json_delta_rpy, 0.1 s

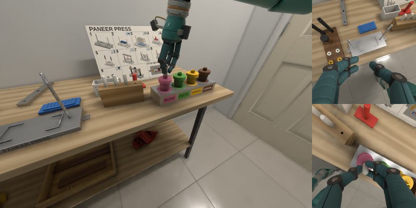R 508 -249 136, 15 7 -99, 49 -87 1, 4, tips 0 -11 145, 12 11 146, -12 9 146. L 437 250 233, 37 -16 -91, -40 -92 -1, 24, tips 0 21 145, 12 -20 147, -12 -20 146. Base. Head -27 36. Camera 186 -40 254, 72 -37 -59, -46 -89 0

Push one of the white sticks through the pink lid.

{"right": {"position": {"x": -0.1, "y": 0.1, "z": 0.5}, "grip": 0.06, "thumb": {"thumb_x": 0.0, "thumb_y": -1.3, "thumb_z": -0.7}, "index": {"index_x": 0.0, "index_y": 2.1, "index_z": -1.0}, "middle": {"middle_x": 0.0, "middle_y": 2.0, "middle_z": -1.0}}}
